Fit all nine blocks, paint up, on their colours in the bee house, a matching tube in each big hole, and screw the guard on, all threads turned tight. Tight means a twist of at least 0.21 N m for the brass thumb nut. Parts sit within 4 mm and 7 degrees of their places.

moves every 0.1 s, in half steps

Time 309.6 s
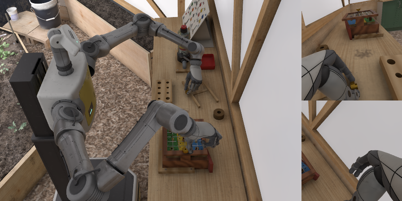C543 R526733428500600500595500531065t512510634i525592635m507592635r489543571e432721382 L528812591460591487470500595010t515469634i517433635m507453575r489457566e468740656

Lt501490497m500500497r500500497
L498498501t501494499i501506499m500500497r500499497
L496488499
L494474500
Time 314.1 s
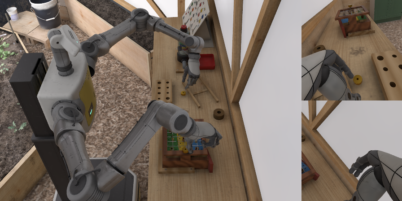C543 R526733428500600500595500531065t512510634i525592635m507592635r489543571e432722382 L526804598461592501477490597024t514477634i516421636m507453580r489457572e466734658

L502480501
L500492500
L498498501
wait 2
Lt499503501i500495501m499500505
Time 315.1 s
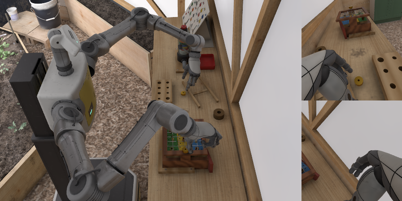C543 R526733428500600500595500531065t512510634i525592635m507592635r489543571e432722382 L526802598461592501478490597070t510500635i520398637m504428626r489457572e466732657

Li505489498m502461509
Lm502481500
hold
L498498501499498498500t501496501i500501501m501502500
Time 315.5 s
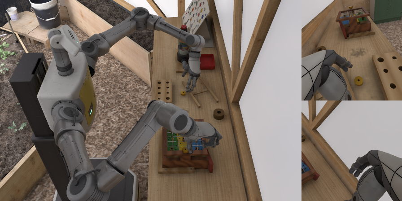C543 R526733428500600500595500531065t512510634i525592635m507592635r489543571e432722382 L526802598461592501478490597104t509510633i525388635m507388635r489457572e466732657

L495498495502496491500t501492501i500505501m500508500
L489500491503490482500t502490501i500508500m500511500
L484500486504484472500t502490500i500509500m500511500
L478502481505480465500t502490500i500509500m500511500
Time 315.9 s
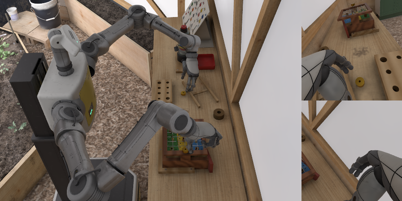C543 R526733428500600500595500531065t512510634i525592635m507592635r489543571e432722382 L525803596472596501470491595085t510499634i525397636m507399635r489457572e461729662

L477502479504478463500t502490500i501510500m500511500
L478502481502478464500t502490500i501511500m500511500
L483500484500482471500t502490500i500510500m500511500
L488500487498490480500t502490500i500510500m500511500
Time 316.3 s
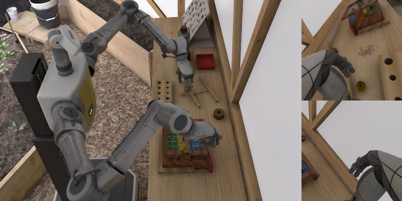C543 R526733428500600500595500531065t512510634i525592635m507592635r489543571e432722382 L522804592495600501455497589059t512486634i526410636m507413635r489457572e451725668

L491500492499496488500t501492500i500510500m500505500
L495500497t500498500i500505500m500504500
Lt500498500i500504500
Lt500498499m500503499r500500499
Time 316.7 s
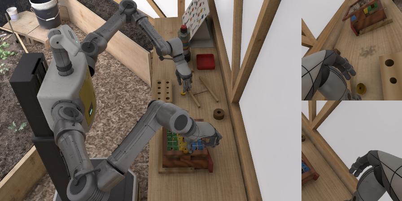C543 R526733428500600500595500531065t512510634i525592635m507592635r489543571e432722382 L522804591500600500453500588044t514480634i526419636m507420635r489457572e449725669

L498500501t500499500m500501500r499500500
L499514498t500499500i500502500r499500500
L503528495i500501500m500499501r500500501e518514491
L503536495m500499500r501500500e518514491
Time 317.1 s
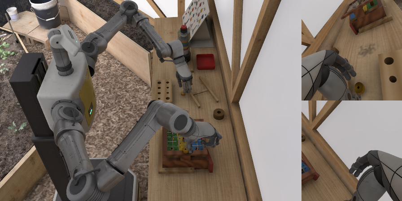C543 R526733428500600500595500531065t512510634i525592635m507592635r489543571e432722382 L522808590500600500453500588041t514478634i526421636m507421636r489457572e451726669

L501536496i500499500
L498532499498498501500
L498524501
L498514501500500500500
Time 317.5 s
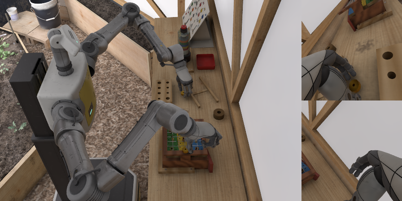C543 R526733428500600500595500531065t512510634i525592635m507592635r489543571e432722382 L523814590500600500452500588042t514478634i526420636m507420635r490457571e452729668

hold
hold
hold
Lt500497500i500505500m500504500
Lt501493500i500508500m500507500
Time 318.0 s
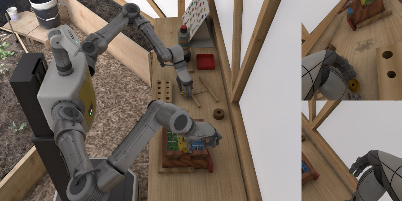C543 R526733428500600500595500531065t512510634i525592635m507592635r489543571e432722382 L523814590500600500453500588038t514477634i526423636m507422635r490457571e453730668

Lt502491500i500511500m500510500
Lt502490500i500506500m500505500
Lt500497500i500506500m500505500
Lt500502500i500502500m500501500
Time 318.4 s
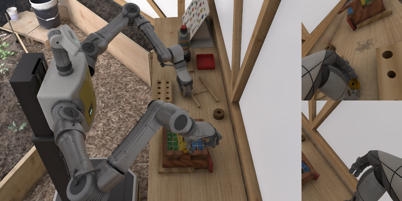C543 R526733428500600500595500531065t512510634i525592635m507592635r489543571e432722382 L523814590500600500453500588023t515469634i526431636m507430635r490457571e453730668

Lt500497499i499505499m500503499r500500499
Lt501490497i499506498m500504498r500500497
Lt501486496i499507497m500506497
Lt501488496m500504498r500500497
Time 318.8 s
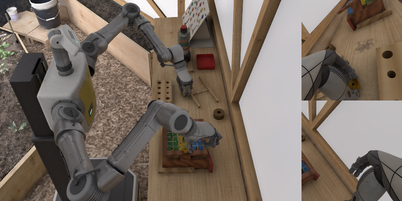C543 R526733428500600500595500531065t512510634i525592635m507592635r489543571e432722382 L523814590500600500453500588019t516468633i526432635m507433634r490457569e453730668

L497490497500498500500t501488497i499509497m500505498r500500497
L498478492500496500500t500493499i499507499m500503500r500500497
L496468480500490500500t500492499r500500497
L494466458500482500500t500492498r500500497
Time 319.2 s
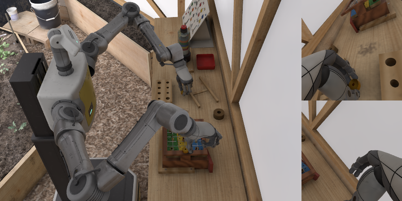C543 R526733429500600500595500531065t512510634i525592635m507592635r489543571e432722382 L522810587500600500448500585020t515469634i526433636m507433635r490457565e452729668

L491464434500472500500t500491498r500499497
L489458410500462500500t500489498r500499497
L489450395499454498500t501488497i498507497m500504498
L490444384499448498500t501487496i498508497m499505498r499499498
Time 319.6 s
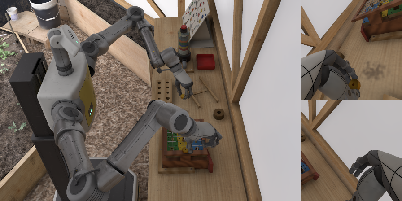C543 R526733428500600500595500531065t512510634i525592635m507592635r489543571e432722382 L521801568500600501426499567019t515469634i526433636m507433635r490456561e459733664

L489442381498446499500t501487496
L489442381498446499500t501487496r499498499e597516402
L489442381500446500500t500487496m500504498e603496379
L489440381500446500500t500487496e600488361
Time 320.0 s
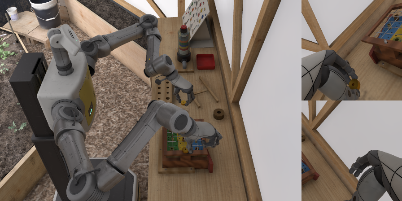C543 R526733428500600500595500531065t512510634i525592635m507592635r489543571e432721382 L519789543500600500406500534019t515468634i525433635m506434634r489454560e478737644

Re507504502 L487444381500448500500t500487497e588480348
L487444383500448500500t500487497e573468342
L489448395500452500500t500487497
L489456412502460499500t500487497e535464367
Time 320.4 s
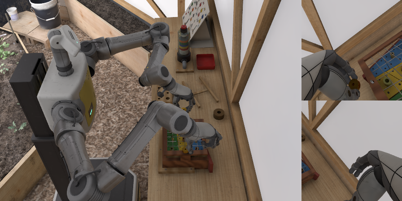C543 R526733428500600500595500531065t512510634i525592635m507592635r489543571e432722382 L518779520500600499400500499019t515468634i525433635m506433634r488453560e493731613

L490468436502470499500t500487497e518456403
L493484460500480500500t500487497e507460438
L496494480500490500500t500487497e503476466
Lt500487496
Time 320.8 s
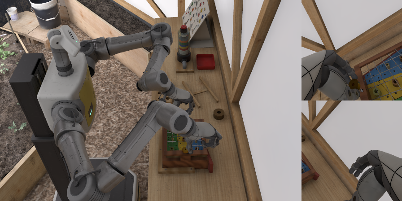C543 R526733428500600500595500531065t512510634i525592635m507592635r489543571e432722382 L517776512500600500401500486019t515469634i525433635m506433634r488453560e496724598

L498498501t499492497i499506498m500502499
Lt499492497
Lt499491498
Lt499491498
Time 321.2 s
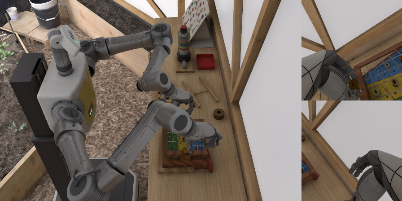C543 R526733428500600500595500531065t512510634i525592635m507592635r489543571e432722382 L517776512500600500401500487020t515469634i525433635m506433634r488453560e496723598

Lt499491498
L497498505t499491498
Lt499491498i500505499
Lt499491498
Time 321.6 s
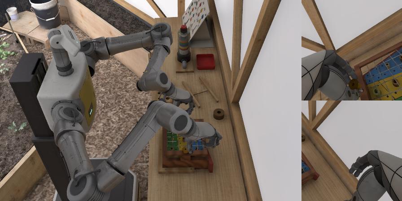C543 R526733428500600500595500531065t512510634i525592635m507592635r489543571e432722382 L517776512500600500401500487020t515469634i526432636m506433634r488453560e496723598

Lt498491498
Lt498491498
L499500502t498491497i499506498
L499512504t498491497
L497526505t498492498
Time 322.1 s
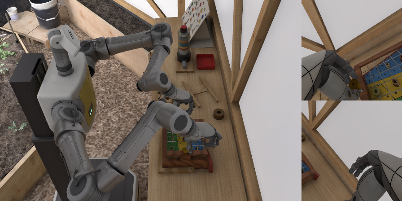C543 R526733428500600500595500531065t512510634i525592635m507592635r489543571e432722382 L517777512500600500401500487020t515469634i526433635m506433634r488453560e496724598

L497528505t498491498
L497522505t498491498
L499514502t498491498
L497512503t498491498
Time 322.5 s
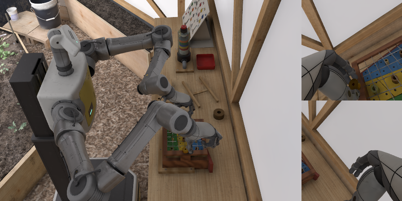C543 R526733428500600500595500531065t512510634i525592635m507592635r489543571e432722382 L517782512500600500401500487020t515469634i526433635m506433634r488453560e496727598

L497512503t498491498
L499512502t498491498
Lt498491498
Lt498491498
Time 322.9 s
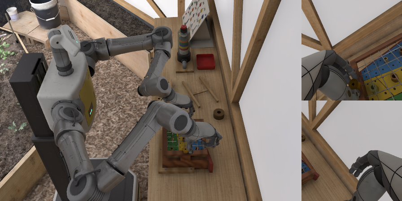C543 R526733428500600500595500531065t512510634i525592635m507592635r489543571e432722382 L517784513500600500401500487020t515469634i526433635m506433634r488453560e496729599

Lt498490497
Lt498491498m500502500
R497500503500498500500t500502500i500498500m500498500 Lt498489497i498506498m500503499
R496506509500488500500t501506500i500495500m500495500 Lt498488496i498507498m500504499
R494514516500476500500t501509500i500492500m500492500 Lt498487496i498508498
R491524527500458500500t502510500i500490500m500490500 Lt498489497i499507498m500503499
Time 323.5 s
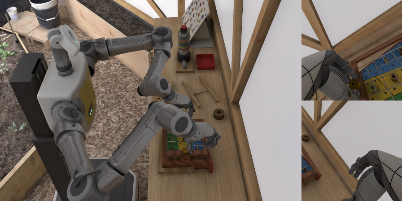C543 R525735430500600500592500539056t513515634i525587635m507587635r489543571e432723382 L517784513500600500401500487019t515469634i526433635m506433634r488453560e496729599

R489532534500444500500t500501500i500499500m500499500 Lt498491498i499506499
R489540541500432500500t500505500i500497500m500498500r500500499 Lt498489497i499507498
R487544543500428500500t500499500m500499500r500500501 Lt498491498i499506499m500502500
R486548546500426500500t500503500i500495500m500495500 Lt498490497i499506498m500502499
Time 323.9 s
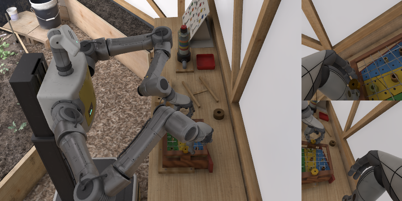C543 R524742436500600500570500571047t514520634i525583635m507583635r489543571e437729383 L517784513500600500401500487019t515469634i526433636m506433634r488453560e496729599

R486546546502424499500t500503500i500496500m500495500r500500501 Lt498488497i499507498m500503499
R486546546500424500500t500507499m500498499r500500499 Lt498486496m500504498
R488546545500424500500t500499500m500499500r500500499 Lt498487497
R488546545500424500500t500499500 Lt498487497
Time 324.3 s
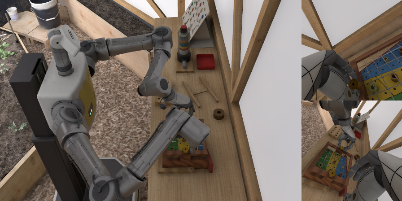C543 R521754446500600500516500599038t514524633i525578635m507579635r489543571e447737388 L517784513500600500401500487019t515469634i526433636m507434634r488453560e496729599

R488546545500424500500t500506499i500496499m500496499r500500499 Lt498487497
R486546546498424501500t500500501i501500500m500499500r500500501 Lt498487496
R486546546498426501500t500502500i500498500m500499500r500500501e557510546 Lt498487496
R486546546498426501500t500497501i500502501m500502501e549488542 Lt498487496
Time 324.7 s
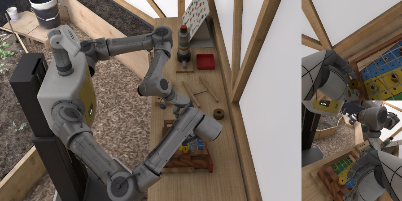C543 R518764455500600500462500593036t514525634i526577635m507577635r489543571e459743397 L517784513500600500401500487019t515469634i526433636m507434634r488453560e496729599

R485544544500426500500i500501500e550474544 L496500501t498487496m500503499
R488542539500432500500 Lt498487496
R489536534500442500500e538474537 Lt497489497
R491526527500456500500e529462527 Lt497488497i498508498m500504499
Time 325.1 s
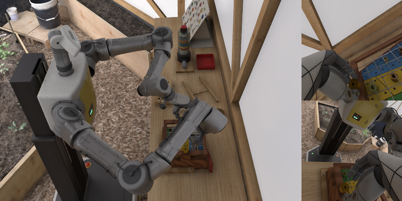C543 R516773463500600500423500564038t514524634i526577635m507578635r489543572e467739405 L517784513500600500401500487019t515468634i526433636m507433634r488453560e496729598

R493514519498470501500e519466522 Lt497487497e500500500
R495508510e515490515 Lt497487497
R499500502500496500500e509498508 Lt497488496
Lt497488496
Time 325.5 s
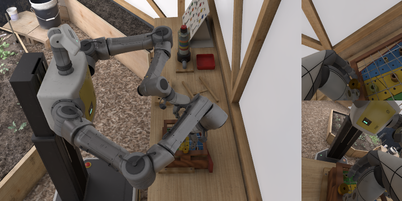C543 R515775465500600500415500552038t514524634i526578635m507578635r489543572e469734407 L517784513500600500401500487019t515468634i526432636m507433635r488453560e496728598

Lt497489497m500503499
Lt497488496m500504498
Lt497488496
R497498503 Lt497487497
R497498505 Lt497488497m500504499
R497498505 Lt497488497
